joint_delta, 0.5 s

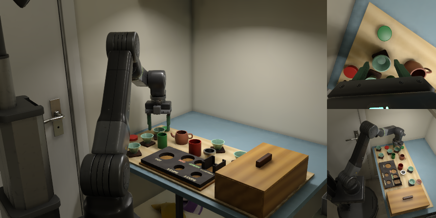R joints -46 51 62 0 68 2, 538 395 58, 0 0 -100, 69 -73 0, 72. Torso joints 397. Base. Camera -339 -805 641, 57 76 -32, 79 -61 -3

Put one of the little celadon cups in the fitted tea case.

R500504501500496499478 B500500500
